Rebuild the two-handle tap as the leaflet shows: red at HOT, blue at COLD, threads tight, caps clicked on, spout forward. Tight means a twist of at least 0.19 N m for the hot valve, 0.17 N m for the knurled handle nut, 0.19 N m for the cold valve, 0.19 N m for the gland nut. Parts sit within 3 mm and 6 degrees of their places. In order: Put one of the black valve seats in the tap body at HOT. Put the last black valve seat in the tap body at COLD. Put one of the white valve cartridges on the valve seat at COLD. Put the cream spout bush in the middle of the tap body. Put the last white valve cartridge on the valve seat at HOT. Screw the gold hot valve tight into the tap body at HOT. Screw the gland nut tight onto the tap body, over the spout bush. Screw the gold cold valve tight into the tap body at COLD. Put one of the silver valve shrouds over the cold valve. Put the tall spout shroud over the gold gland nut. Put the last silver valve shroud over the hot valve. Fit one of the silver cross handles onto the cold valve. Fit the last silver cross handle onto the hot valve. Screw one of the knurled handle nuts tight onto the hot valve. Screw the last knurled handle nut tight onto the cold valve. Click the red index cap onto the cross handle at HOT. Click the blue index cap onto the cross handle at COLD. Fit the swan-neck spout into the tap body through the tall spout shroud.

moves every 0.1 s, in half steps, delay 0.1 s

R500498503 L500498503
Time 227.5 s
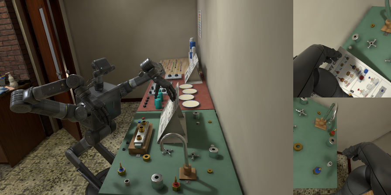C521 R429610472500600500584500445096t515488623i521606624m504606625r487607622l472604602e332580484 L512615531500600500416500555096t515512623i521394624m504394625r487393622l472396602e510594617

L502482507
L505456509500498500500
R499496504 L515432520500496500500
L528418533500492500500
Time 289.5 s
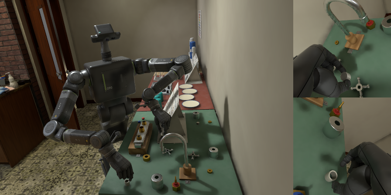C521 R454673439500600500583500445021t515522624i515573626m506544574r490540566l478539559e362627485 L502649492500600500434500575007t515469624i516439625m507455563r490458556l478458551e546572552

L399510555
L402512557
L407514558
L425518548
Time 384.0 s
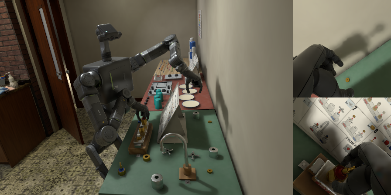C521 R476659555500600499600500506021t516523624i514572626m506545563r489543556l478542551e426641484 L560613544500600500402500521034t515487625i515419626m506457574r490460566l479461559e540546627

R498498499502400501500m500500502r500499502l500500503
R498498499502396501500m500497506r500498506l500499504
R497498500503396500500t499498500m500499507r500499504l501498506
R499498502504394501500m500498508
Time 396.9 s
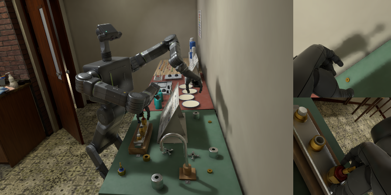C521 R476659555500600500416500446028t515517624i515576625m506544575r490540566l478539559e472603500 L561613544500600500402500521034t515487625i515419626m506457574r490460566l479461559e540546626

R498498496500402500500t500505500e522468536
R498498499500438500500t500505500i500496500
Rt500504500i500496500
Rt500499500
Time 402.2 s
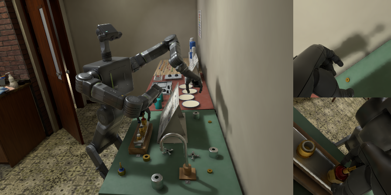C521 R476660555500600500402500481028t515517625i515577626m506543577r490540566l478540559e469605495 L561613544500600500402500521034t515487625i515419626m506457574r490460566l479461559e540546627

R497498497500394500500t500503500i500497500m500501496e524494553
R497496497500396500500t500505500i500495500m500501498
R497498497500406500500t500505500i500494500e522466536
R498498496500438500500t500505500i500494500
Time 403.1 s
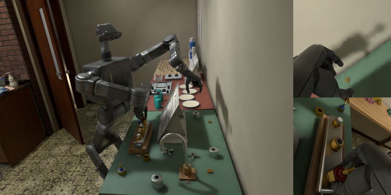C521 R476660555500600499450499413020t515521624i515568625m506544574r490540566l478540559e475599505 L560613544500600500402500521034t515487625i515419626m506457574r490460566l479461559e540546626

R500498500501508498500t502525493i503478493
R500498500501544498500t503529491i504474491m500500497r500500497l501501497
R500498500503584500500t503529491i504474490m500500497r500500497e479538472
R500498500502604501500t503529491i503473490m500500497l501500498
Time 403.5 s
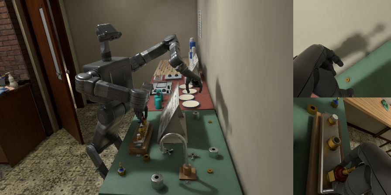C521 R476660555501600499435500424017t514523624i516568625m506545572r490540562l479540556e475600504 L560613544500600500402500521034t515487625i515419626m506457574r490460566l479461559e540546627

R501498498502608501500i503473490m500500497r500500497l500500498
R501498498502608501500t504529490m500500497l500500498
R501498498503608500500e462520436
R500498497502610501500m500500497r500501498l500501498
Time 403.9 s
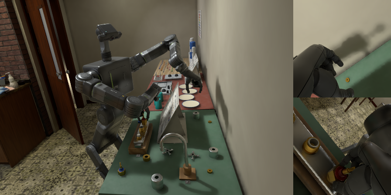C521 R476660556501600500400501499017t514524624i518568626m506545569r490540559l479540554e466609492 L561613544500600500402500521034t515487625i515419626m506457574r490460566l479461559e540546627

R501498496502610501500e447516426
R501498496502610501500t506528491i501472489m500500497r500501498l500501498
R499498494501610498500
R498498496501610498500m500500497r499501499
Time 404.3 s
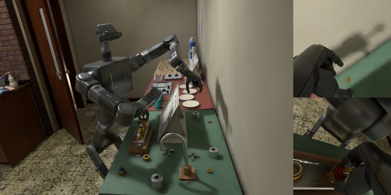C521 R476660556500600499427501569018t515524624i516568625m506546566r490541557l478542552e454613478 L561613544500600500402500521034t515487625i515419626m506457574r490460566l479461559e540546627

R498498496503608500500
R499498494503608500500
R498498496502610501500i505472490m500499498r500502499
R498498496502610501500
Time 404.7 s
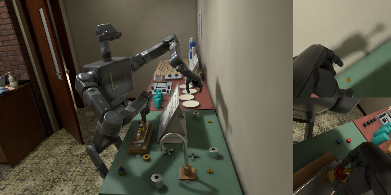C521 R477660555500600499485501599017t516525624i515568625m506546564r490542556l478542551e442616469 L561613544500600500402500521034t515487625i515419626m506457574r490460566l479461559e540546627

R497498497503608500500
R494498498501608498500
R494498498500608500500
R496500499502610501500t507527491i499471488
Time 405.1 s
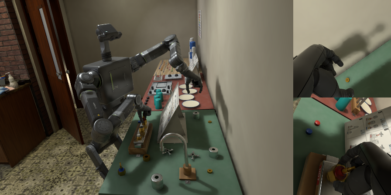C521 R477660555501600499557501582016t514525624i521569626m506545563r490543556l478542551e429623466 L561613544500600500402500521034t515487625i515419626m506457574r490460566l479461559e540546627

R496498499503610500500
R496498499501608498500t508527491i500471489
R496498499500600500500t504521494i503478493
R497498500500566500500t498508499i502493499
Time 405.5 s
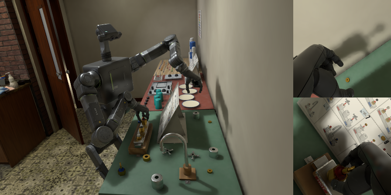C521 R477660555500600500599500512017t520524624i514568625m506545563r490543556l478542551e423643485 L561613544500600500402500521034t515487625i515419626m506457574r490460566l479461559e540546627

Rt496500500i502501500
R497498500t497499500i501502500
R497498500502494501500t498499499i501502500
R497498500502458501500t499498499i501502500
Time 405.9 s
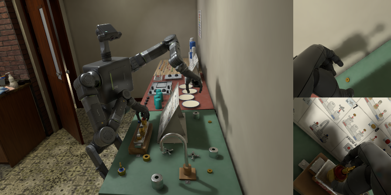C521 R476660555500600500600500500020t517522625i516571626m506545563r490543556l478542551e424645489 L560613544500600500402500521034t515487625i515419626m506457574r490460566l479461559e540546627

R498500499500418500500t500494500i501505500m500500502r500499501l500499501
R498500499500400500500t500494500i500506500r500499502l500498504
R498498499502396501500t499496500i499504500m500499509r500498506l500499503
R498498499502394501500m500499507r500499504l501498503
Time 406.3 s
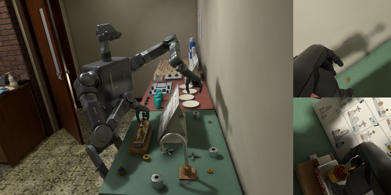C521 R476660555500600498584501555028t516517624i517576626m506545564r490542558l478540554e424636476 L560613544500600500402500521034t515487625i515419626m506457574r490460566l479461559e540546627

R497498500504396501500i499500500m500500511r500497504l501499504
R497500503503398503500m500501510r500498504l501499504
R497500503502398501500l500501503
R497498503503394500500m500501505l500500502
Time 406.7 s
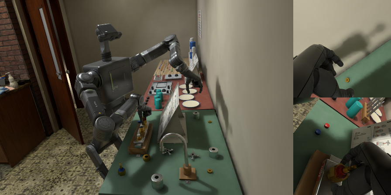C521 R477660555500600499523501597029t515516624i516577626m506544576r490539564l479539558e432619465 L561613544500600500402500521034t515487625i515419626m506457574r490460566l479461559e540546627

R496498502502396501500r500501501
R497498500500394500500m500500502r500501501
R497498500500394500500m500500502r500501501
R496498502500396500500
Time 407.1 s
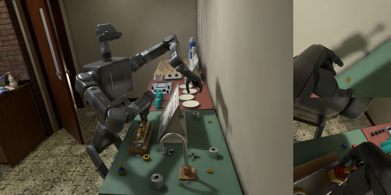C521 R477660555500600499450501586029t515516624i516577626m506544579r490540565l478539560e447612471 L561613544500600500402500521034t515487625i515419626m506457574r490460566l479461559e540546627

R494498501500396500500m500500501
R496498499500396500500m500500499
R496498499500394500500
R497498497500396500500m500500498e551472567
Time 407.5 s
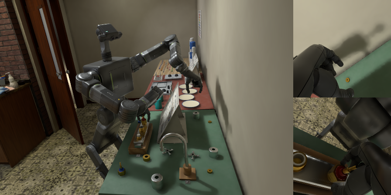C521 R476660555500600500404500528029t515516624i516577626m506543579r490540566l478539560e462609485 L561613544500600500402500521034t515487625i515419626m506457574r490460566l479461559e540546627

R497498497501396498500m501500498
R497498497501396498500m501500497
R497498497500396500500t500502501i500497500m500501496e523496554
R498498496498398499500t500505501i500495500
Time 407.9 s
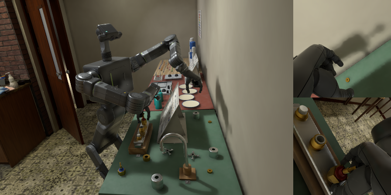C521 R476660555500600500416500445028t515517624i515576626m507543576r490540566l478539560e472604501 L561613544500600500402500521034t515487625i515419626m506457574r490460566l479461559e540546626

R498498496500404500500t500505500i500494500e522468536
R500498497500440500500t500505500i500494500m500500499
R498498499500476500500t500505500i500494500
Rt499500500i500494500
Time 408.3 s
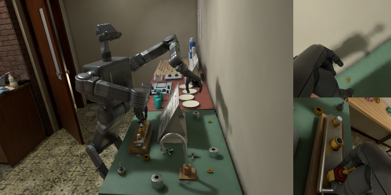C521 R476660555500600499449499414021t515521625i516570626m506544574r490540566l478539560e475600505 L560613544500600500402500521034t515487625i515419626m506457574r490460566l479461559e540546626

Rt500502499i500498499
Rt500513497i501489497m500499498r500500499l501500499
Rt502524494i503479493m500500497r500500497l501500497
R500498500503510500500t503530491i504473490
R500498500503548500500m500500497r500500497l501500497
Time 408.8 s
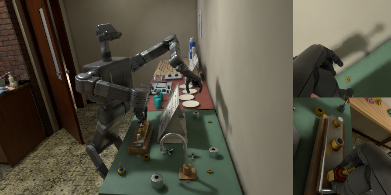C521 R476660555500600499450499413018t515523624i516567625m506544573r490540564l479539558e475600505 L560613544500600500402500521034t515487625i515419626m506457574r490460566l479461559e540546627

R500498500501590498500t503530490i503473490m500500497r500500497l501501497
R500498500500612500500m500500497
R500498500502618501500m500500497r500500497l500500498e469530446
R501498498502616501500m500500497l500500498
